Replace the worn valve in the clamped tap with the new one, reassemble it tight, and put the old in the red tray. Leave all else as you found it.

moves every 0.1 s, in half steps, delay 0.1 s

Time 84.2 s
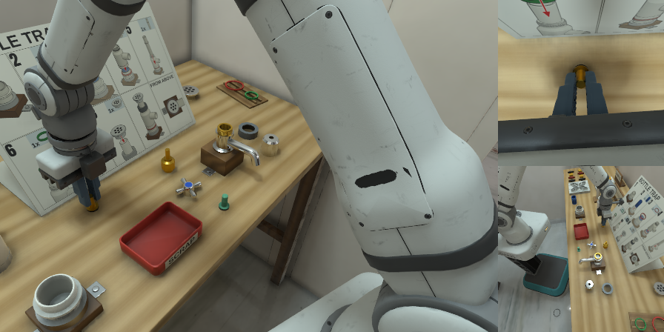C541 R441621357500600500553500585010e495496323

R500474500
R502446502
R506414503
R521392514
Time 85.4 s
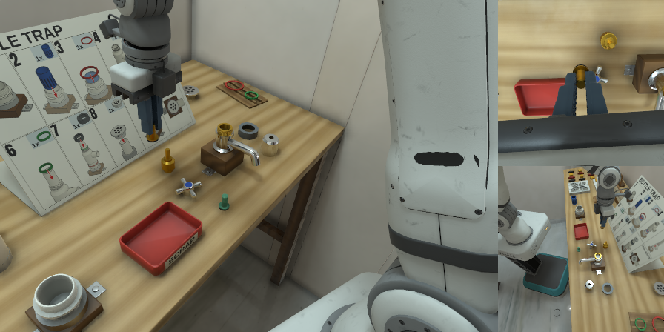C541 R470591377499600500553500585010e522480321

R609502577
R602504572
R587510561
R562514543
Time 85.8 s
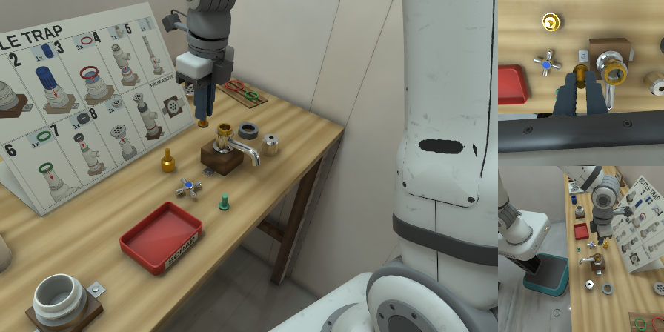C541 R491591393499600500553501585010e530480327

R532518523
R513514511
hold
R500502500
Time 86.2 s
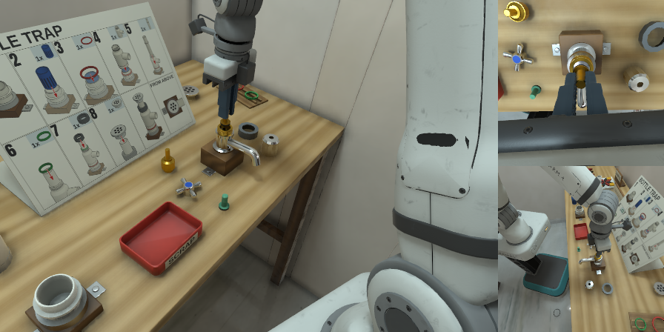C541 R500594399500600500553500585010e533481331

hold
hold
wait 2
R500502500
R500504500
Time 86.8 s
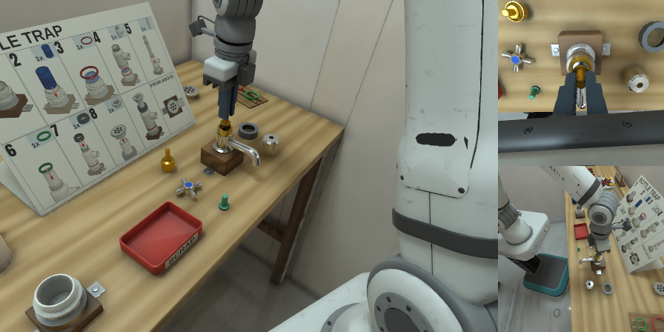C541 R500595399500600500553500585010e532481331

R500508500
R500510500
R500512500
R500510500
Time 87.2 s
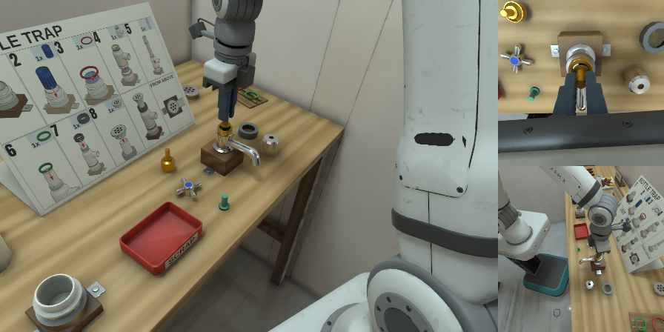C541 R500596399500600500553500585010e532482332

R500510500
R500512500
R500512500
R500512500
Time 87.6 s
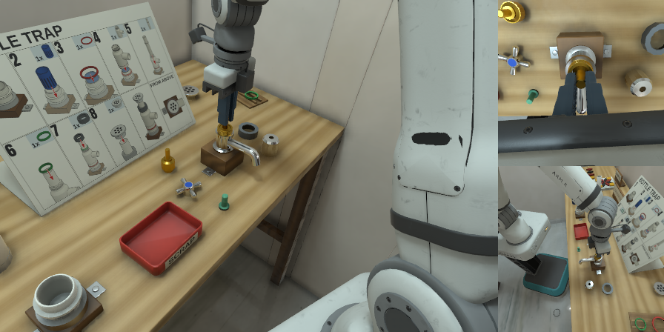C541 R500599399500600500553500585010e532483333

R502510500
R500510500
R500506500
hold
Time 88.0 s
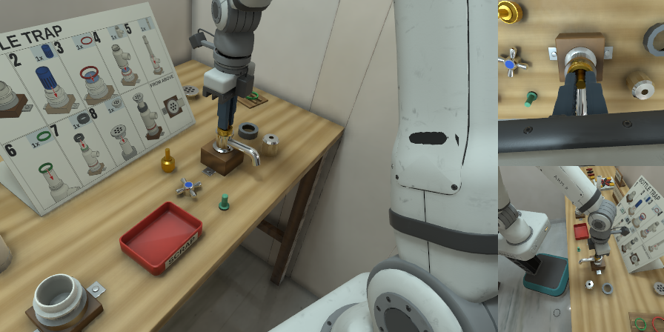C541 R500601399500600500553500585010e531483334

hold
R500500500
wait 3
R500500500500500500534
hold
hold
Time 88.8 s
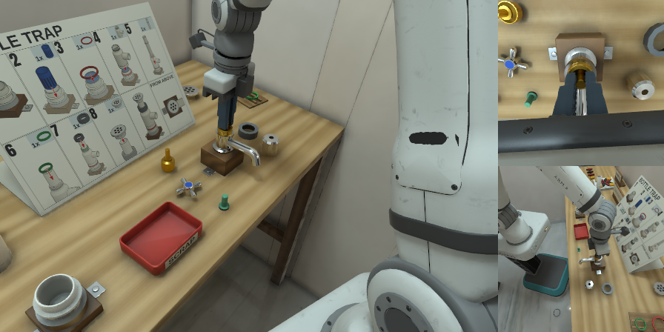C541 R500601399500600500553500585012e531483334

hold
hold
hold
hold
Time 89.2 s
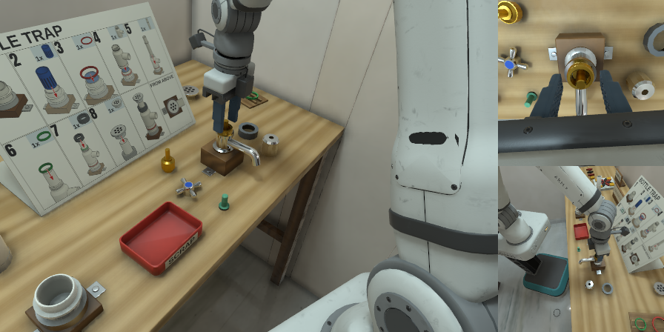C541 R500601399500600500553500585044e531483334

hold
R500494500
R500484500
R496470496
R481460492500498500500
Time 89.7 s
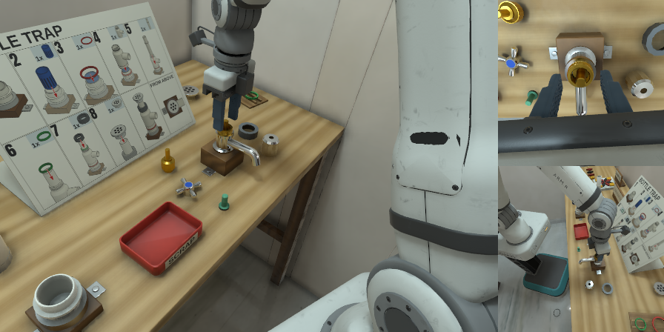C541 R500599399500600500553500585044e531483334

R459460485500494500500
R426476474500488500500
R401496464498484500500
R390518459498480500500
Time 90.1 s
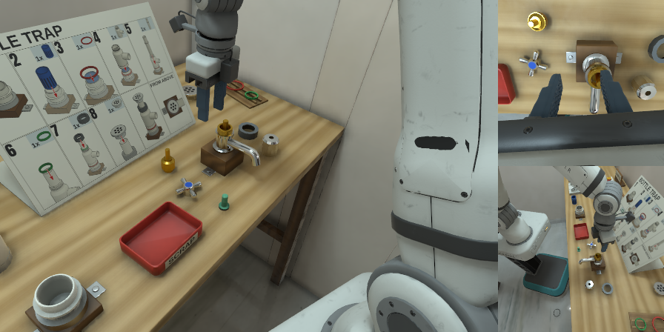C541 R489593395500600500548500588044e530481330

R403538464500480500500
R432558476500484500500
R461562487500488502500
R484550495
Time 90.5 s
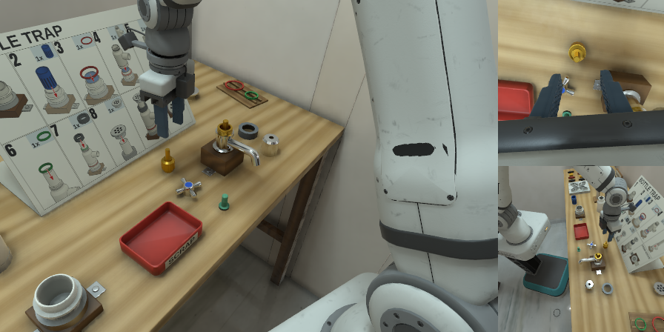C541 R472601389501600500537500593044e519486331

R496530496
hold
hold
hold
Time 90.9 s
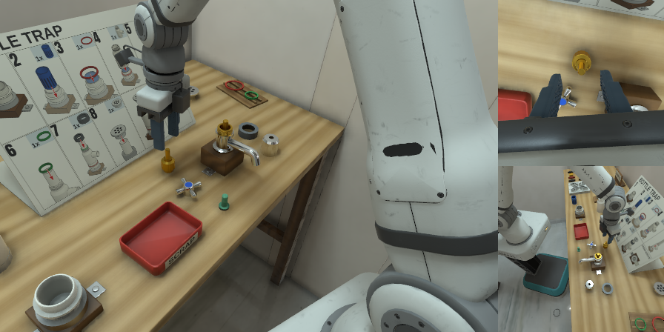C541 R471607388500600500535500594044e516489333

R502516500
R502536500
R500562500
R500574500
R502564498
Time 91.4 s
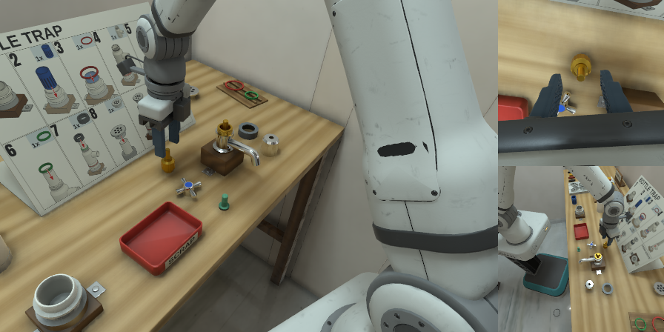C541 R471613388500600500535500594044e514491336

R502540500
R500516500
R500506500
hold
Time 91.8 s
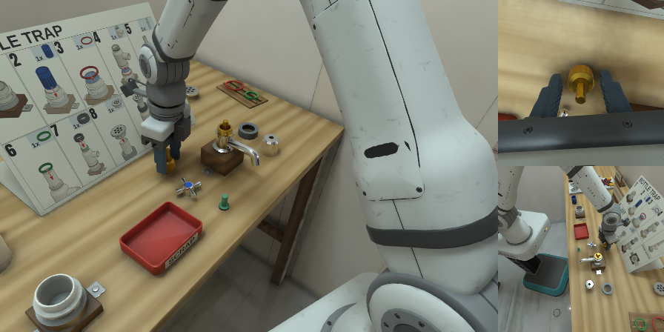C541 R471623388500600500535501594044e511496340

hold
R500498500500498500460
R500498500500498500460
R500498500500500500460
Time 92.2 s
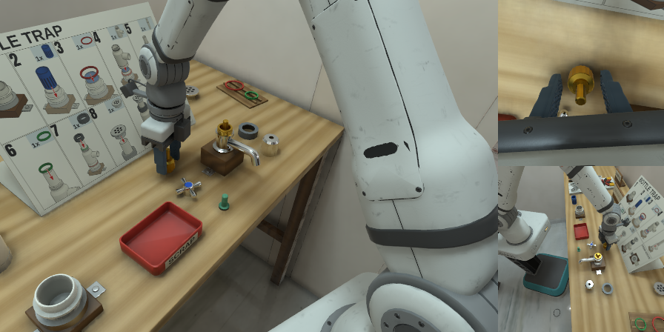C541 R471623388500600500535500594044e510496340

R500500500500502500460
R500500500500500500467
hold
R500498500
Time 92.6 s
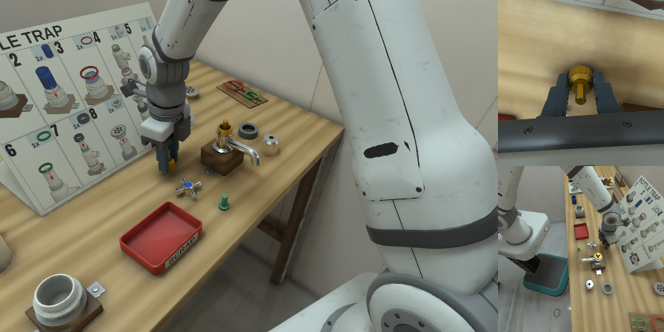C541 R471623388500600500535500594027e510496340

R500484500
R500466500500496500500
R500442500500474500500
R504424500500446500500
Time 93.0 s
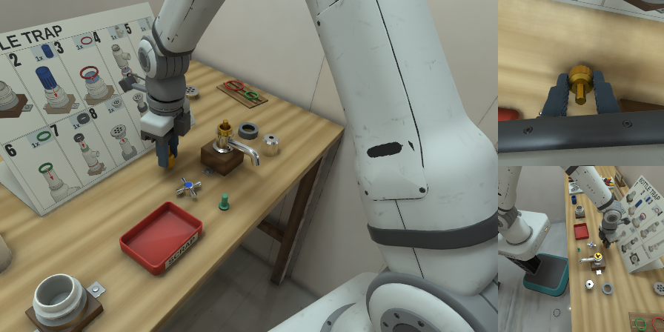C541 R471619388500600500532500595027e512494339

R508414503502418500500
R517416507502402500500
R527422510500392498500
R539428515500390498500
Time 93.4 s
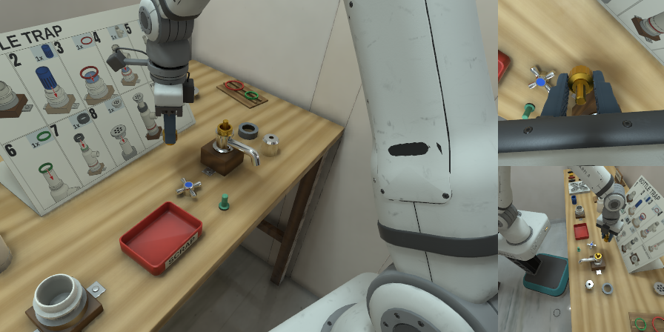C541 R473602389500600500474500597027e518487332

R554438520500390500500
R564450523500390500500
R572468526500390500500
R575482528500390500500
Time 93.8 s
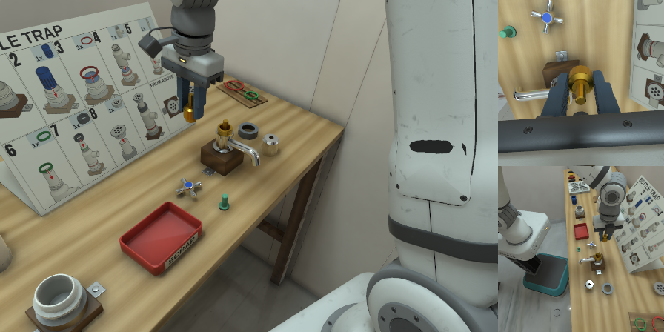C541 R484590393500600500414500551027e526482328

R574498526500396500500
R566508522502408500500
R546516516502438500500
R523516508502468498500
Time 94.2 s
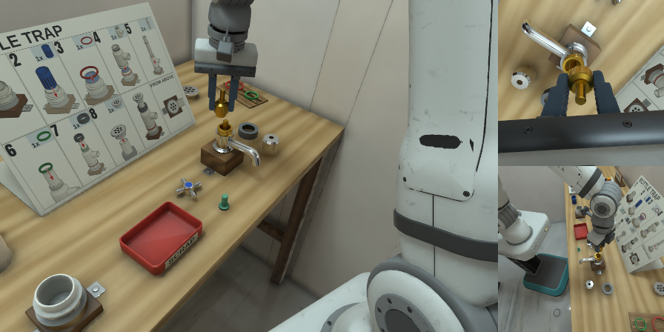C541 R498591398500600500401500486027e532480329

R506512501500488498500
hold
hold
hold
R500508500
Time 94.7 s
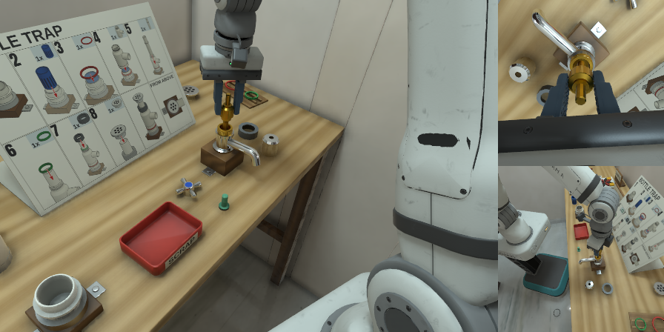C541 R500593399500600500403500477027e533481330

R500518500
R500526500
R500524500
R500520500
